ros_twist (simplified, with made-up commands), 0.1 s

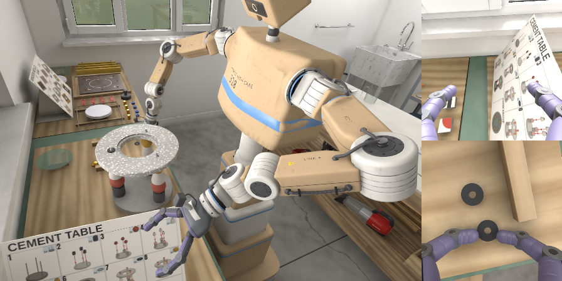R 368 -438 792, 22 -5 -97, -25 -97 0, 21, tips 0 -24 130, 0 14 131. L 515 381 1103, 81 0 -58, -1 -100 0, 98, tips 0 58 146, 0 -57 146. Base. Camera 573 700 1634, -38 -72 -59, -91 41 8

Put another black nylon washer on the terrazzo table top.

right_twist: {linear: {x: 0.005, y: 0.006, z: 0.030}, angular: {x: 0.01, y: 0.00, z: 0.09}}
right_gripper: {position: 0.006}
right_thumb: {thumb_x: 0.000, thumb_y: 0.000, thumb_z: 0.000}
right_index: {index_x: 0.000, index_y: 0.000, index_z: 0.000}
left_twist: {linear: {x: 0.000, y: 0.000, z: 0.000}, angular: {x: 0.00, y: 0.00, z: 0.00}}
left_gripper: {position: 0.098}
left_thumb: {thumb_x: 0.000, thumb_y: 0.000, thumb_z: 0.000}
left_index: {index_x: 0.000, index_y: 0.000, index_z: 0.000}
cmd_vel: {linear: {x: 0.000, y: 0.000}, angular: {z: 0.00}}
